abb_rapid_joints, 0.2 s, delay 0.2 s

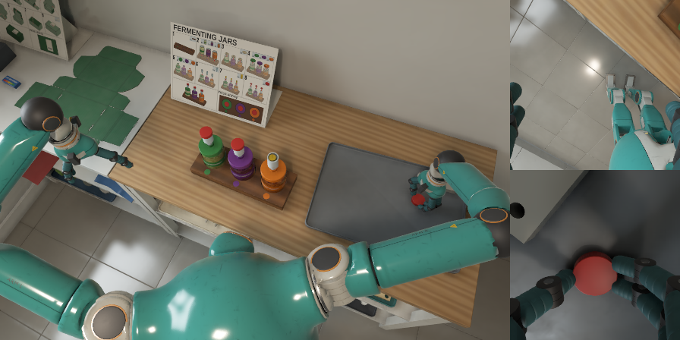R joints 66 116 -98 95 -68 55 -31, 244 -640 22, -3 -1 -100, -96 -28 3, 32, tips 0 -26 144, 12 23 146, -12 22 146. L joints 112 80 -69 102 -63 108 -38, 397 272 340, 0 0 -100, 0 -100 0, 126, tips 0 75 145, 12 -74 147, -12 -74 147. Torso joints 481. Base. Camera -80 -97 1088, 46 -3 -89, -19 -98 -7
T_ROB_R: MoveAbsJ [65.8,115.5,-97.5,94.7,-67.7,54.7,-31.1], vmax, fine, tool0;
T_ROB_R: g_MoveTo 31.5;
T_ROB_R: Set_thumb [0.0,-26.0,144.5];
T_ROB_R: Set_index [11.5,22.9,145.8];
T_ROB_R: Set_middle [-11.5,22.4,146.2];
T_ROB_L: MoveAbsJ [112.4,80.2,-69.0,101.8,-62.8,108.3,-38.0], vmax, fine, tool0;
T_ROB_L: g_MoveTo 126.1;
T_ROB_L: Set_thumb [0.0,75.1,145.5];
T_ROB_L: Set_index [11.5,-74.0,146.6];
T_ROB_L: Set_middle [-11.5,-74.0,146.6];
Set_torso [481.4];
Set_base [0.0,0.0,0.0];

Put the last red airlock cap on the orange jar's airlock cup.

T_ROB_R: MoveAbsJ [66.6,118.1,-96.1,95.9,-66.3,56.0,-32.8], vmax, fine, tool0;
T_ROB_R: g_MoveTo 17.0;
T_ROB_R: Set_thumb [0.0,-6.1,137.5];
T_ROB_R: Set_index [11.5,6.9,140.8];
T_ROB_R: Set_middle [-11.5,5.4,140.3];
T_ROB_L: MoveAbsJ [112.3,80.3,-69.0,101.9,-62.8,108.2,-38.0], vmax, fine, tool0;
Set_base [0.1,0.1,0.0];
